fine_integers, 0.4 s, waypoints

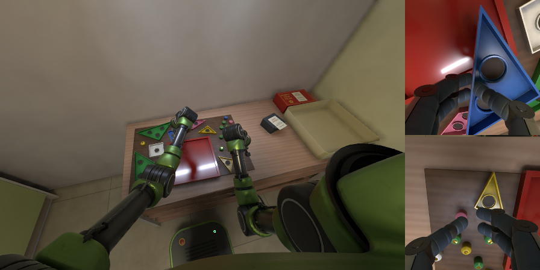R 457 -320 132, -1 0 -100, -9 100 0, 12, tips 0 -15 145, 12 14 147, -12 14 147. L 677 -20 118, 7 0 -100, 56 83 4, 0, tips 0 7 144, 12 -7 146, -12 -7 146. Base. Camera 106 -20 868, 58 -15 -80, -25 -97 0
45703,-32015,13194,1363,-31333,3,1155,0,-1492,14546,1151,1373,14650,-1151,1374,14651,67660,-1993,11793,8966,29393,301,0,0,692,14393,1152,-696,14595,-1151,-709,14581,0,0,0

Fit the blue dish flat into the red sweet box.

45693,-32030,13186,1363,-31337,3,1206,0,-1550,14514,1151,1410,14663,-1152,1410,14663,63503,-4621,11773,-739,30721,-83,0,0,-1694,12865,1151,1313,13491,-1152,1319,13489,5,-2,-2
